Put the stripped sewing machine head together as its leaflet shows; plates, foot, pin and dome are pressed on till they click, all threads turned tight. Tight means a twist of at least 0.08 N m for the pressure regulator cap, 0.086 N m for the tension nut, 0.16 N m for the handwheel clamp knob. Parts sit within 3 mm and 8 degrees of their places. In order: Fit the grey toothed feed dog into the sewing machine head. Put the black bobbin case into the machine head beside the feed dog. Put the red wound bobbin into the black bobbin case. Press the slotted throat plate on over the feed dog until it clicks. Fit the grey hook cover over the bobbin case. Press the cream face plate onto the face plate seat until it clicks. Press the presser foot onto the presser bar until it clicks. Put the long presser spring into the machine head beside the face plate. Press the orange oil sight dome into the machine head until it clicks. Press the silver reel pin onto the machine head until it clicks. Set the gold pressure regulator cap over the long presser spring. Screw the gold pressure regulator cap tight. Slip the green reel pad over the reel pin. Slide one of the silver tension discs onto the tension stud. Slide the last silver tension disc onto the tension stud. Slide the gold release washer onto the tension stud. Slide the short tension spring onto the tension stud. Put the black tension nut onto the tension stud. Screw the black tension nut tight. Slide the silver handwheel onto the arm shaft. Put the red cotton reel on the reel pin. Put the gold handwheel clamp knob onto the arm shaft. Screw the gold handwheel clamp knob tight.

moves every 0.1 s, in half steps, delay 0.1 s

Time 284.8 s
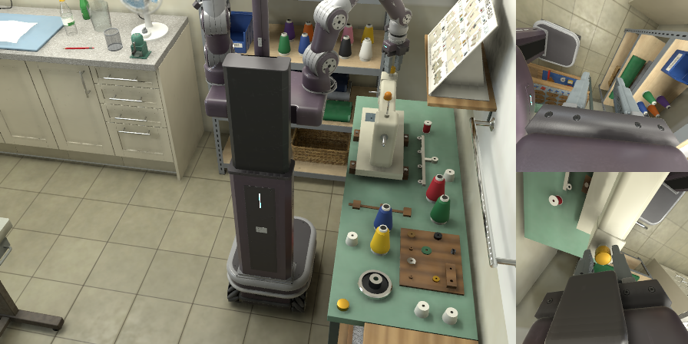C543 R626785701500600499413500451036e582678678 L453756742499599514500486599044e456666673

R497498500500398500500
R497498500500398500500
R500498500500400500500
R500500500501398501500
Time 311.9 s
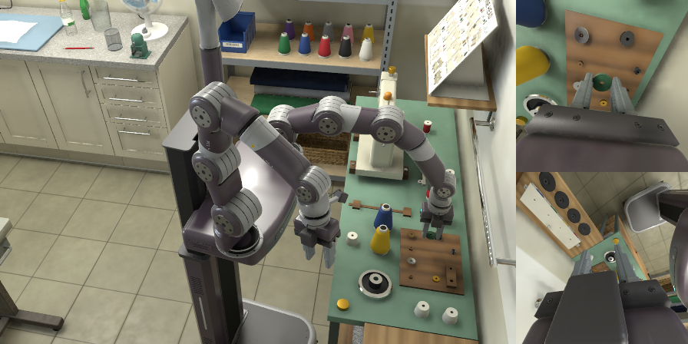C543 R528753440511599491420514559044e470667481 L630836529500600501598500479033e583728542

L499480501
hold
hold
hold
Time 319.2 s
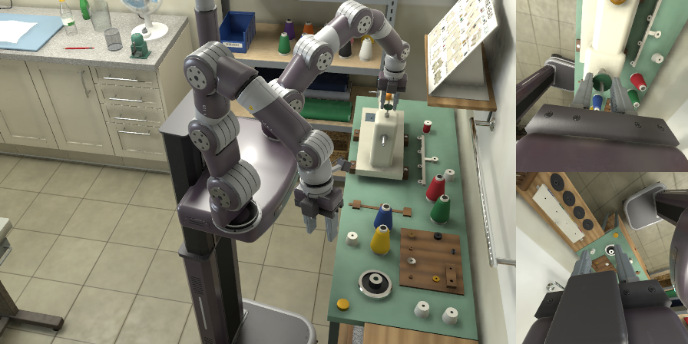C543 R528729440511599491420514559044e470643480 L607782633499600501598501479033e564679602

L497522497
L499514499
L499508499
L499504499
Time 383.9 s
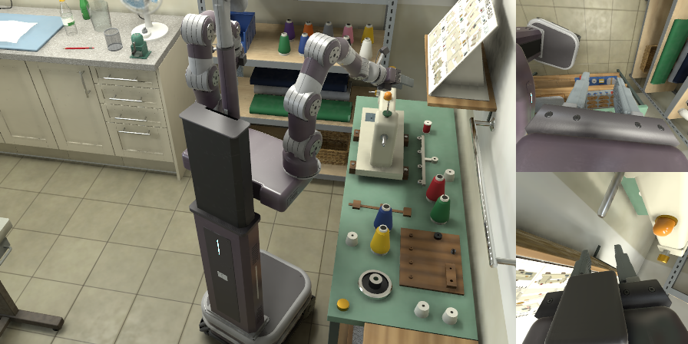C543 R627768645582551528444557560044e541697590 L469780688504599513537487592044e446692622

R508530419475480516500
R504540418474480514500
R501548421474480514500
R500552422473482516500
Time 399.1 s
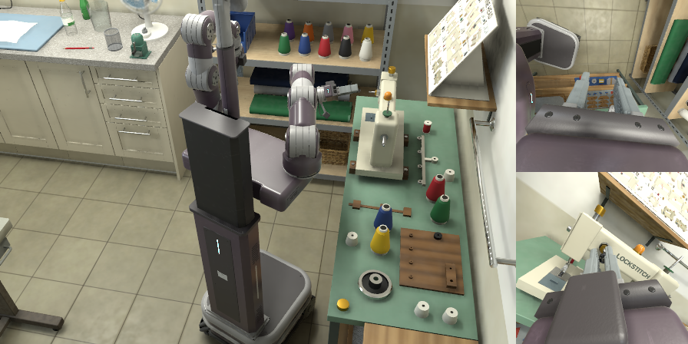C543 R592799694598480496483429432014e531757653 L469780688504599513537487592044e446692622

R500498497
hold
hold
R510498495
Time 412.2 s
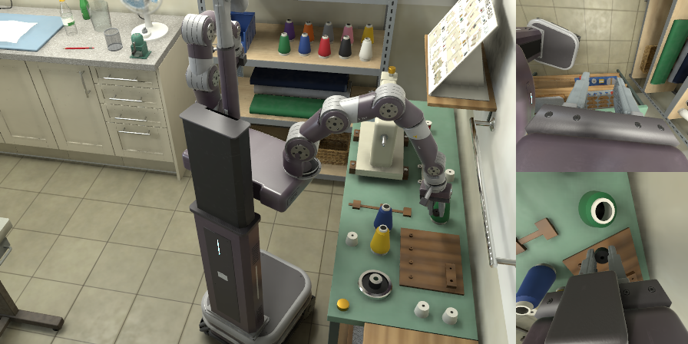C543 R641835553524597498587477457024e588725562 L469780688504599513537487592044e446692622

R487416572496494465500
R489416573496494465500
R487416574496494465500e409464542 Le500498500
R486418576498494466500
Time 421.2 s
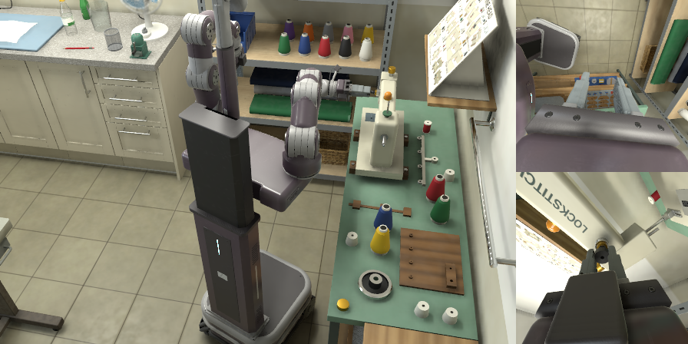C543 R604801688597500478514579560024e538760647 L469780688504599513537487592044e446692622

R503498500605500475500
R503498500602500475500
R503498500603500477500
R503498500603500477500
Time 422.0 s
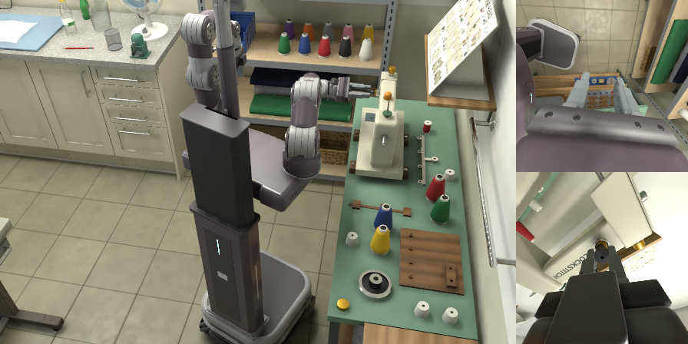C543 R604801688597499478519455587024e537766644 L469780688504599513537487592044e446692622

hold
R501498499500500500511
hold
hold
hold
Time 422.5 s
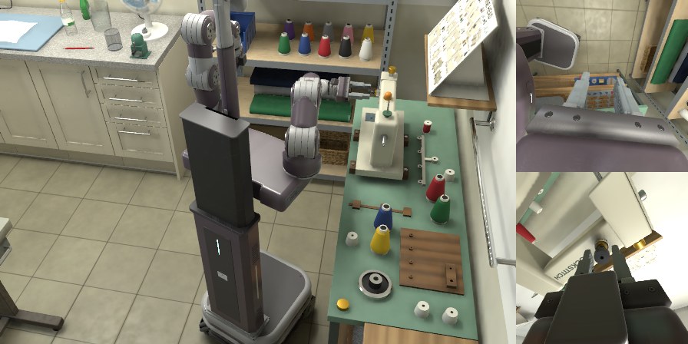C543 R604801689597499478519454587035e537766644 L469780688504599513537487592044e446692622

R500498497493500502500
R500498497457500510500
R500498497416500519500
R500498497398500522500
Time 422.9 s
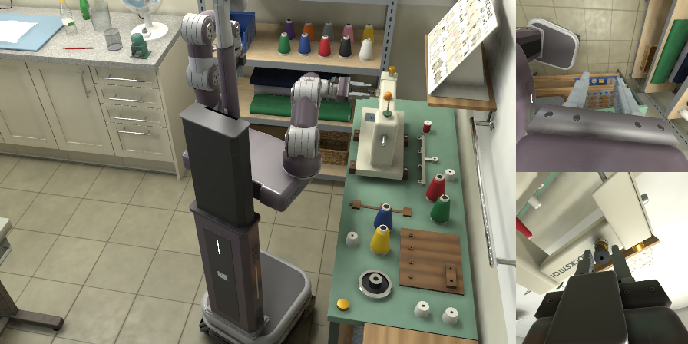C543 R604801688597499478521467592035e537765644 L469780688504599513537487592044e446692622

R500500497394500523500
R500500497395500522500
R500498497397500523500
R499498499394500523500
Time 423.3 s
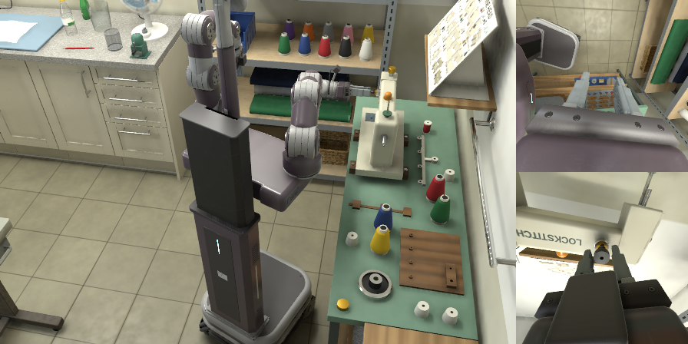C543 R604801688597499478520555582035e538762647 L469780688504599513537487592044e446692622

R499498499397500523500
R500498497394500523500
R500498497397500523500
R500498497395500525500
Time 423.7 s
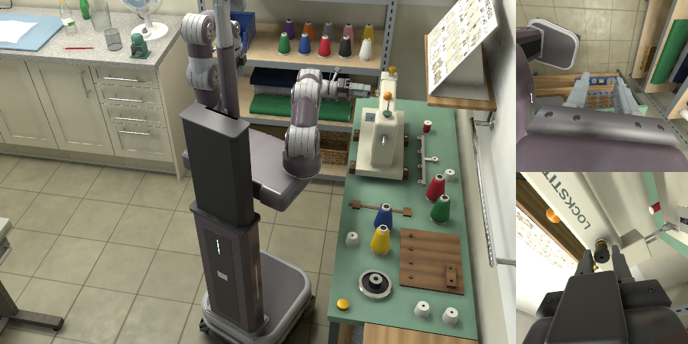C543 R604801689597499477507596527035e538760648 L469780688504599513537487592044e446692622

R500498497394500523500
R500498497394500523500
R500498497397500523500
R500500497397500523500
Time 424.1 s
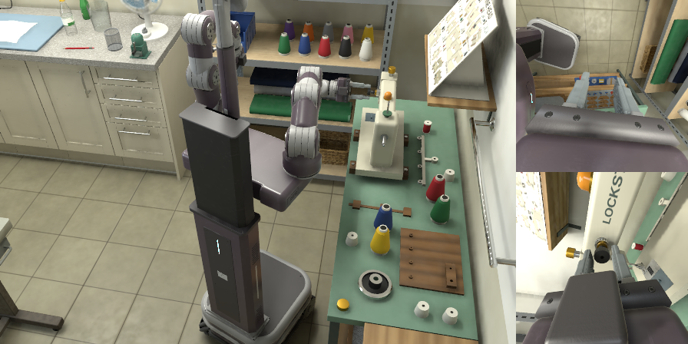C543 R604801689597499477489586449035e538758650 L469780688504599513537487592044e446692622

R500498497394500523500
R500498497394500523500
R500498497397500523500
R500498497397500523500
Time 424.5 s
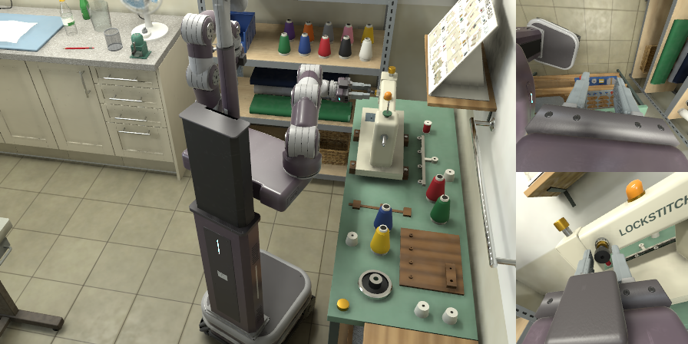C543 R604801688597499478478511403035e538756651 L469780688504599513537487592044e446692622

R500498497394500523500
R500498497395502522500
R500498497397502523500
R500500497397500523500
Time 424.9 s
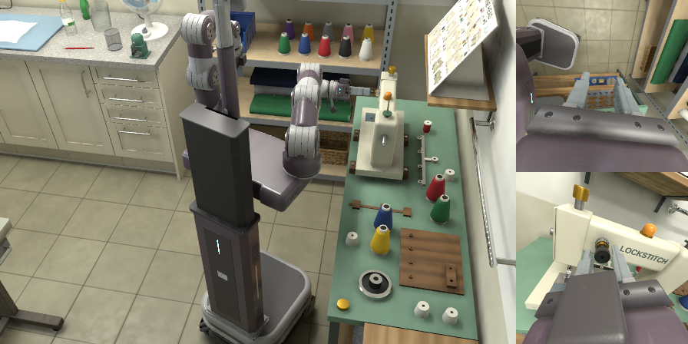C543 R604801688597498477482435426035e538756652 L469780688504599513537487592044e446692622

R500498497394500523500
R500498497394500523500
R500498497397500523500
R500498497397500523500
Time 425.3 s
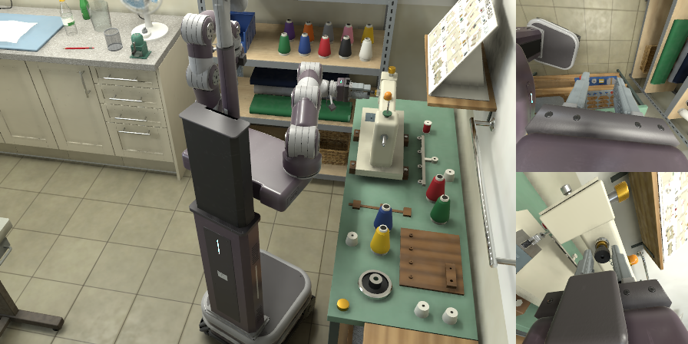C543 R604801688597499478498400496035e538755652 L469780688504599513537487592044e446692622

R499498499401500522500
R499498499427500516500
R500498497458500508500
R501498499483500504500
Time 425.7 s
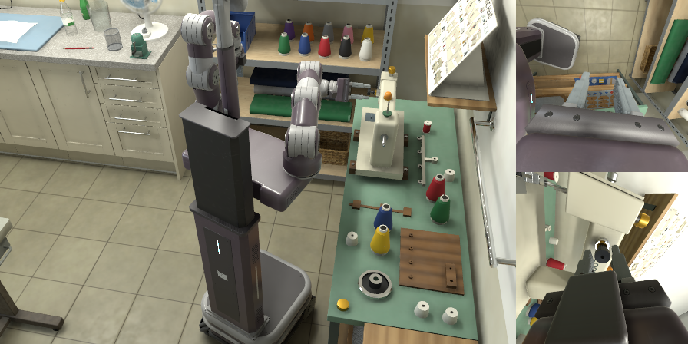C543 R603801689597499478511416553035e538754652 L469780688504599513537487592044e446692622

hold
hold
R500498497501500499465
hold
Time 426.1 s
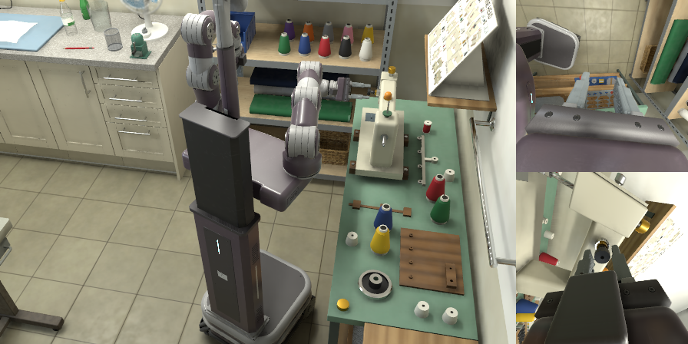C543 R604801689597499478513420559035e538755652 L469780688504599513537487592044e446692622

R500498497500500500500
hold
R500498497507500498500
R500498497543500490500
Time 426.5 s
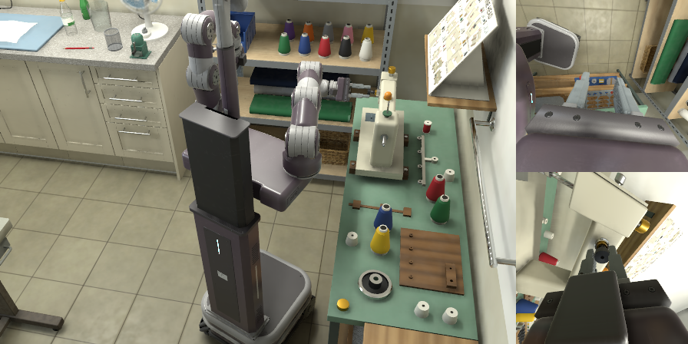C543 R604801689597499478512419558026e538755652 L469780688504599513537487592044e446692622

R500498497580500482500
R500498497596500479500
R500500497601500477500
R500500497601500477500
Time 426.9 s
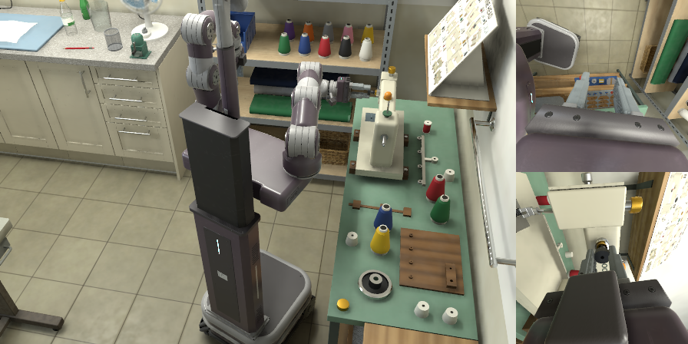C543 R604801689597499477497400495026e538755652 L469780688504599513537487592044e446692622

R500500497601500477500
R500500497599500478500
R500500497599500478500
R500500497601500477500
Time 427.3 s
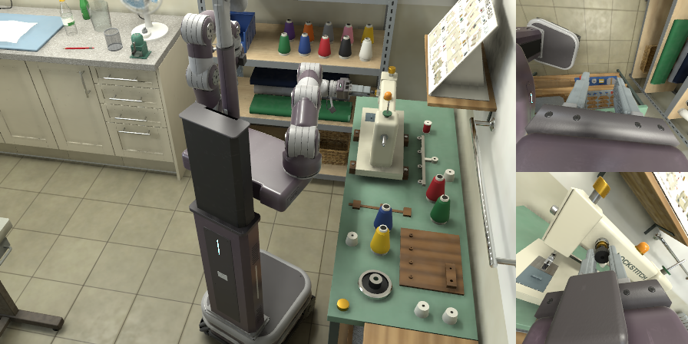C543 R604801689597499477482433428026e538756651 L469780688504599513537487592044e446692622

R500500497601500477500
R501500499601500477500
R501500499601500477500
R501500499599500478500
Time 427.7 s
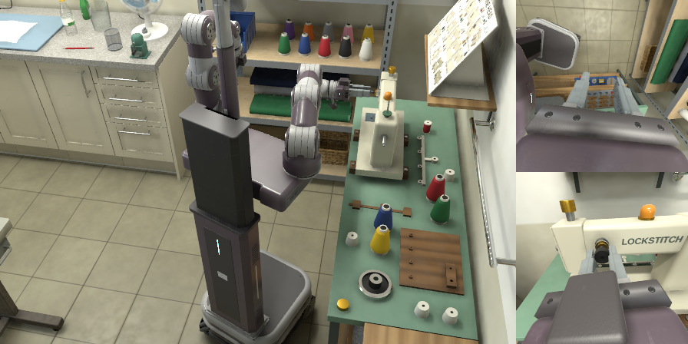C543 R604801689597499477477495403026e538756651 L469780688504599513537487592044e446692622

R501500499601500477500
R501500499599500478500
R501500499599500478500
R501500499599500478500
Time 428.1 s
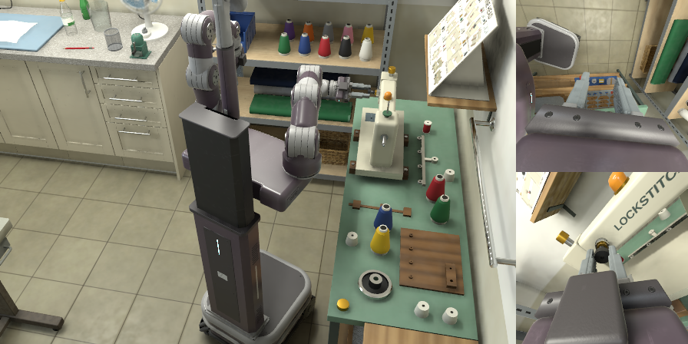C543 R604801688597499477484566427025e538757650 L469780688504599513537487592044e446692622

R501500499601500477500
R501500499599500478500
R501500499599500478500
R501500499601500477500
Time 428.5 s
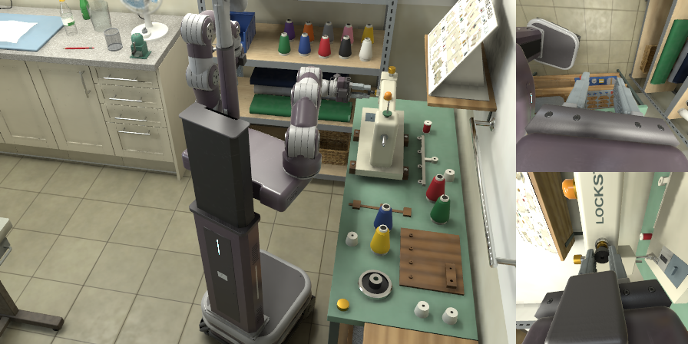C543 R604801688597499477502600503025e538759649 L469780688504599513537487592044e446692622

R503498500601500477500
R503498500601500477500
R501498499601500477500
R501498499601500477500
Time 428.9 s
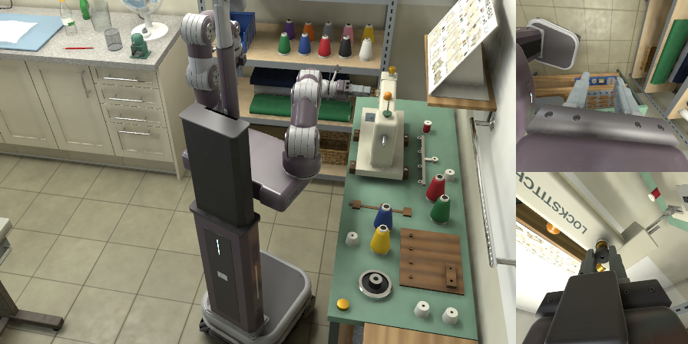C543 R604801688597499477515575564025e538761648 L469780688504599513537487592044e446692622

R501498499598500477500
R501498499601500477500
R501498499601500477500
R501498499601500477500
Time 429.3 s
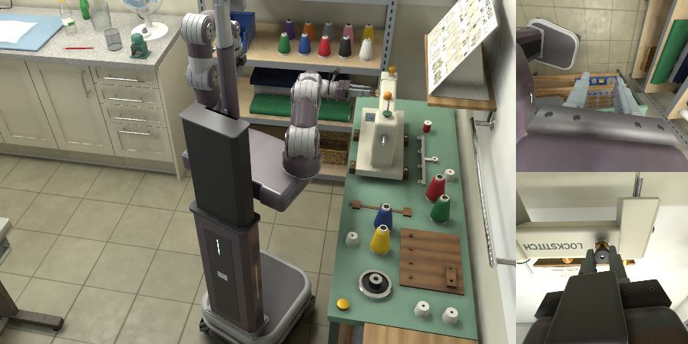C543 R604801688597499477522507597025e537763646 L469780688504599513537487592044e446692622

R501498499592500477500
R501498499557500487500
R501498499520500496500
hold
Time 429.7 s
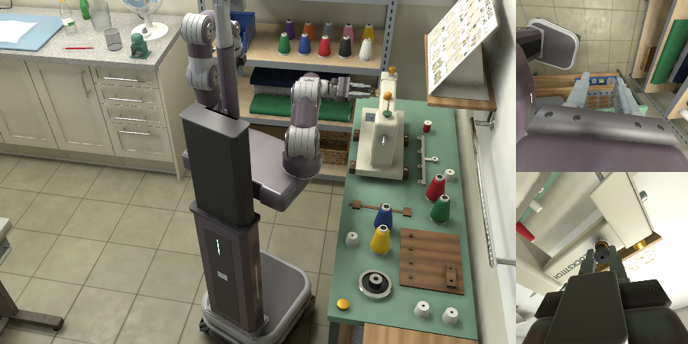C543 R604801688597499478520454586025e537766644 L469780688504599513537487592044e446692622

hold
R501498499500500500510
hold
R500500497490500502500
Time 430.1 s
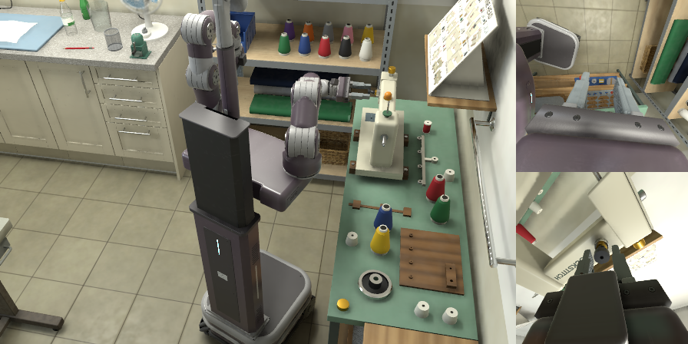C543 R604801689597499478519453586035e537766644 L469780688504599513537487592044e446692622

R500498497454500510500
R500498497416500519500
R500498497397500523500
R500498497394500523500
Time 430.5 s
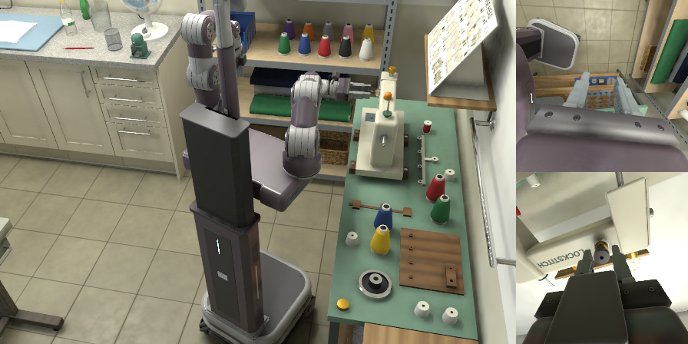C543 R604801689597499478522506597035e537764645 L469780688504599513537487592044e446692622

R500498497395500522500
R500498497395500522500
R500498497395500525500
R500498497395500525500
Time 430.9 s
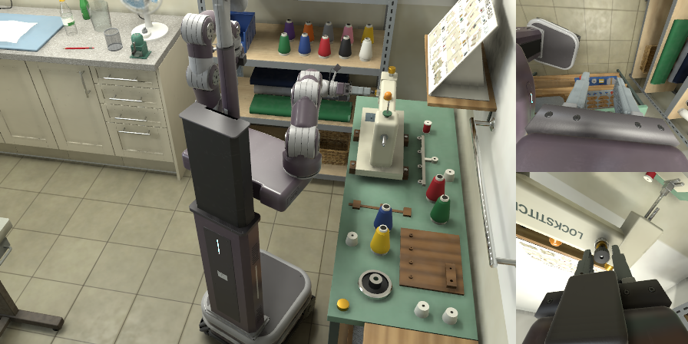C543 R604801688597499477515577562035e538761647 L469780688504599513537487592044e446692622

R500498497395500522500
R501498499394500523500
R501498499397500523500
R500498497397500523500
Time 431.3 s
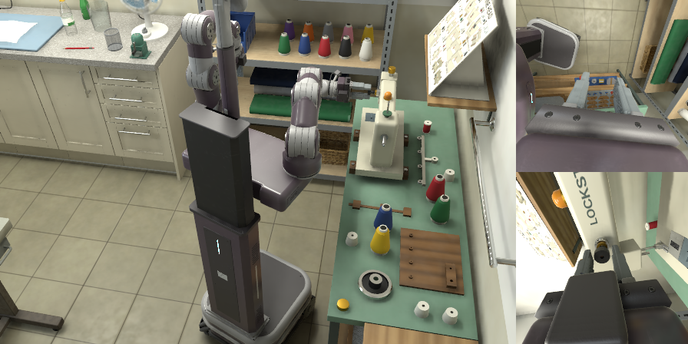C543 R604801689597499477498599487035e538759649 L469780688504599513537487592044e446692622

R500498497397500523500
R500498497394500523500
R500500497394500523500
R500500497394500523500
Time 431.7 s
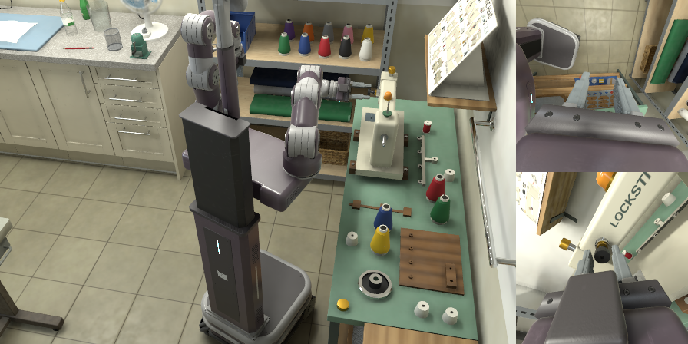C543 R604801689597499478483558420035e538757650 L469780688504599513537487592044e446692622

R500498497397500523500
R500498497397500523500
R500498497397502523500
R500498497394502523500
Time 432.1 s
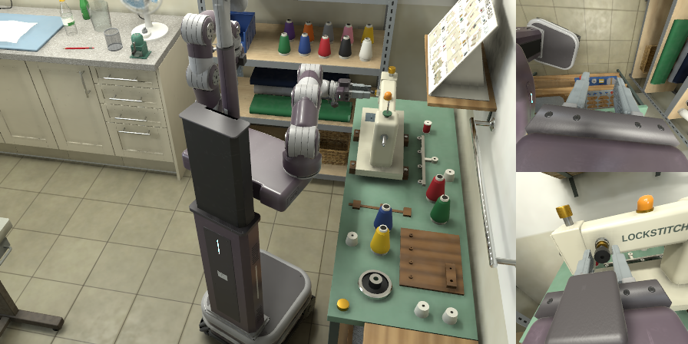C543 R604801688597499478478491403035e538756651 L469780688504599513537487592044e446692622

R500498497394500523500
R500498497397500523500
R500498497394500523500
R500498497395500522500
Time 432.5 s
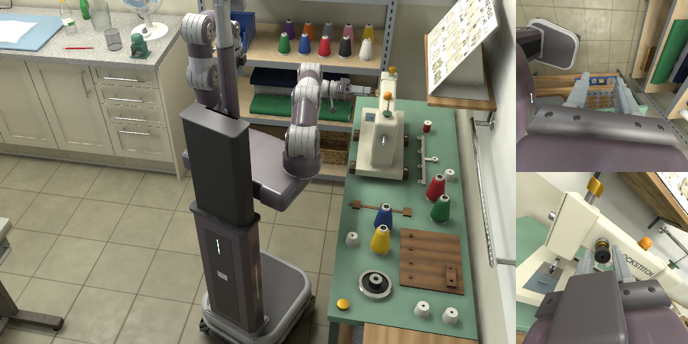C543 R604801688597499478487415449035e538755652 L469780688504599513537487592044e446692622

R500498497397500523500
R500498497394500523500
R501498499394500523500
R500498497401502522500
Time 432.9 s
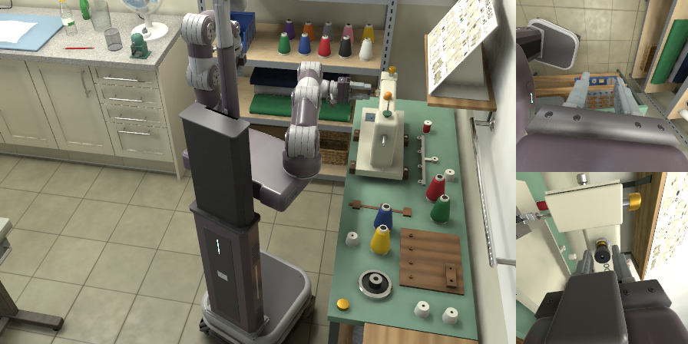C543 R604801688598499478502401516035e538755652 L469780688504599513537487592044e446692622

R500498497429500514500
R500498497459500510500
R500498497483500504500
hold
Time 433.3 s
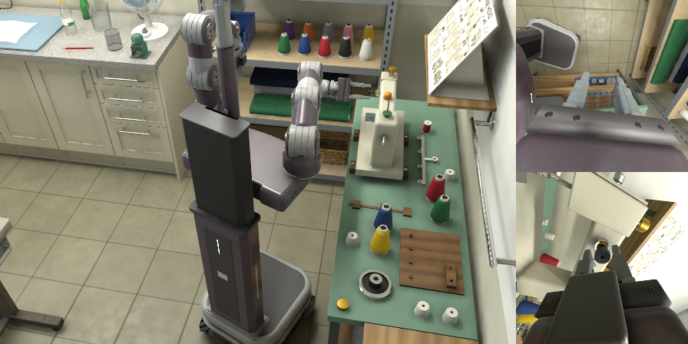C543 R604801688597499478513420558035e538754652 L469780688504599513537487592044e446692622

R500500497500500500500
R500498497500500500464
hold
R500500497
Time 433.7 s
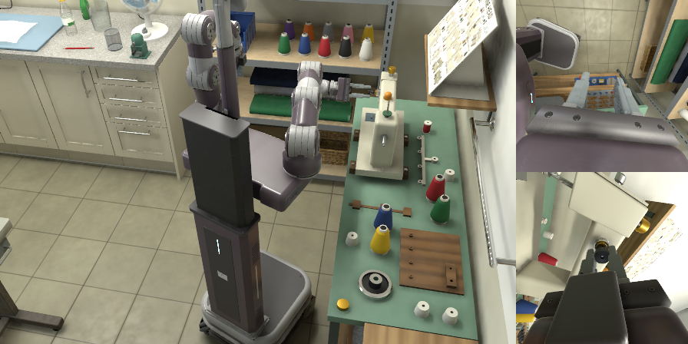C543 R604801688597499478512420559025e538754652 L469780688504599513537487592044e446692622

hold
R500500497507500498500
R500500497542500492500
R500500497580500482500
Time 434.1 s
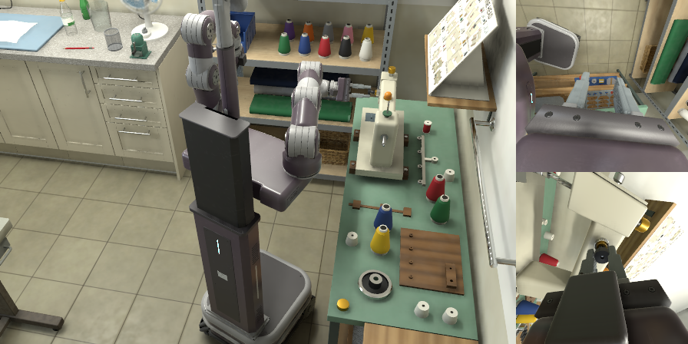C543 R604801688597498478510413548024e538754652 L469780688504599513537487592044e446692622

R500500497598500480500
R500500497602500478500
R500500497599500478500
R500500497602500478500
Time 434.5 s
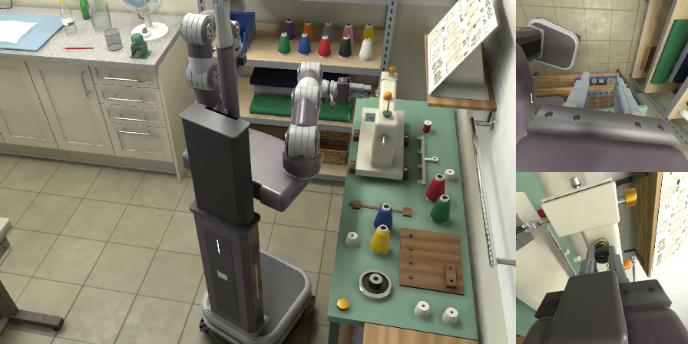C543 R604801688597499478495401486024e538755652 L469780688504599513537487592044e446692622

R501500499603500477500
R501500499602500478500
R501500499601500477500
R501500499599500478500
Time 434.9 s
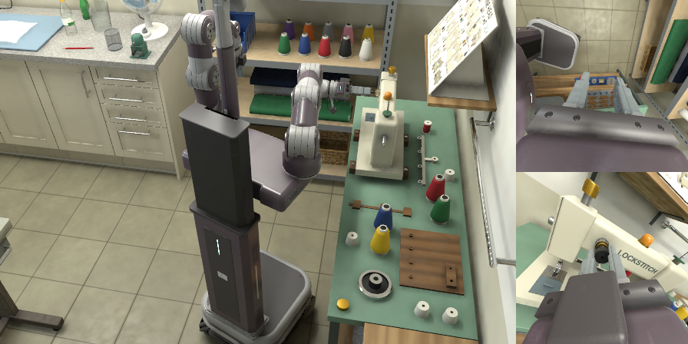C543 R604801688597498477480449417024e538756651 L469780688504599513537487592044e446692622

R501500499601500480500
R501500499599498478500
R501500499601500477500
R501498499599500478500
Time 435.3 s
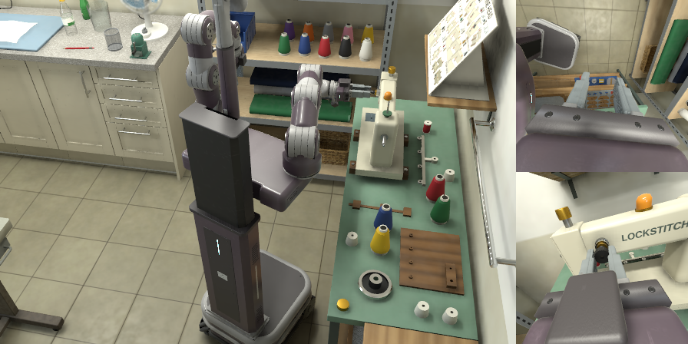C543 R604801688597498477478523405024e538757651 L469780688504599513537487592044e446692622

R501498499602498478500
R501498499601498477500
R501498499599500478500
R501498499599500478500
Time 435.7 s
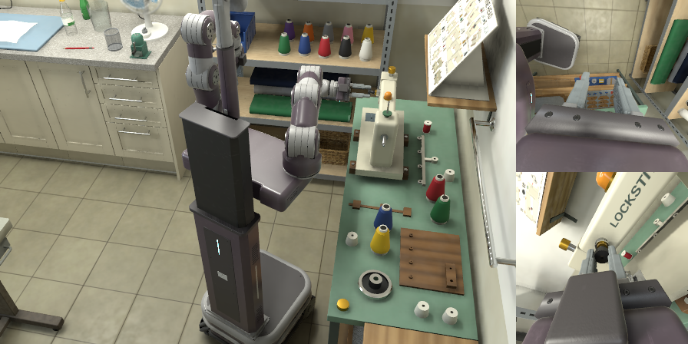C543 R604801688597499477489585448024e538758650 L469780688504599513537487592044e446692622

R501498499601500477500
R501498499601500477500
R501500499601500477500
R501500499601500477500
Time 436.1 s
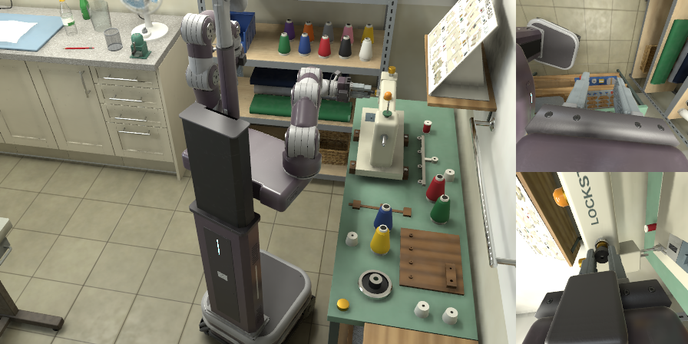C543 R604801688597499477506597522024e538759648 L469780688504599513537487592044e446692622

R501500499598500477500
R501500499598500477500
R501500499601500477500
R501500499601500477500
